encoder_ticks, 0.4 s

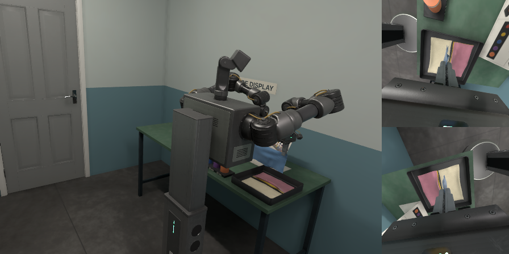R joints 111 16 -112 108 -69 14 92, 489 -119 1081, 0 0 -100, -100 2 0, 2. L joints 109 12 -110 104 -71 15 90, 493 89 1081, 0 0 -100, 100 -3 0, 3. Torso joints 831. Base. Camera -818 -888 1636, 59 75 -30, 80 -60 7
3307,2230,779,3275,1260,2210,3089,2,3293,2182,801,3232,1245,2214,3071,3,831,0,0,2048

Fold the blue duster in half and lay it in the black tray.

3287,2223,768,3247,1267,2197,3069,0,3274,2178,788,3207,1253,2200,3051,5,831,0,0,2048
